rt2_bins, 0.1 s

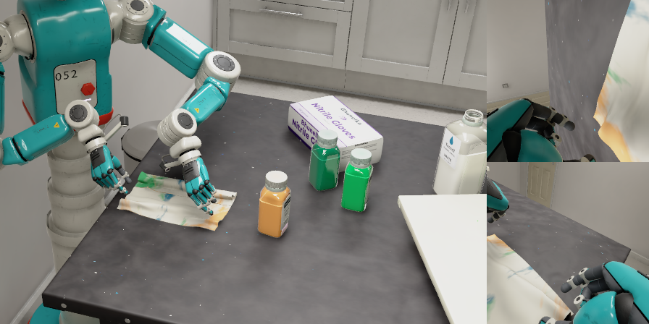R 320 14 43, 32 53 -79, 86 -52 0, 17, tips 10 12 82, 10 49 83, 4 29 49, -7 26 43, -14 25 39. L 452 134 42, 36 50 -79, -81 59 0, 17, tips 10 -13 82, 10 -50 83, 5 -29 49, -7 -27 44, -14 -26 39. Camera 1472 -399 888, -72 43 -54, 49 87 3

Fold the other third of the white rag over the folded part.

0 130 126 120 128 128 128 192 128 129 128 128 127 128 128 128 128 128 128 128 128 128 128 129 127 120 128 128 128 197 128 128 128 128 128 128 128 128 128 128 128 128 128 128 128
